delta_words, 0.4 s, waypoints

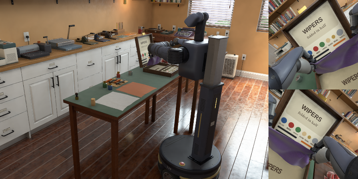R 284 573 2533, -37 92 11, -81 -37 46, 0, tips 15 37 125, 24 49 125, 5 48 126, -10 43 56, -22 42 51. L 184 571 2369, -26 92 28, 77 37 -52, 0, tips 13 -38 125, 25 -45 124, 7 -49 126, -10 -43 56, -22 -42 51. Base. Camera 1510, 1 37 93, 100 -3 0

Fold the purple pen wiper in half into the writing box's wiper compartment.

R left 1 away 3 tipaway 0t504532485i494484493m499485491r500500500l500500500 L left 4 down 2 tipaway 0t506468485i494511495m498516491r499500500l501501501 B500500500
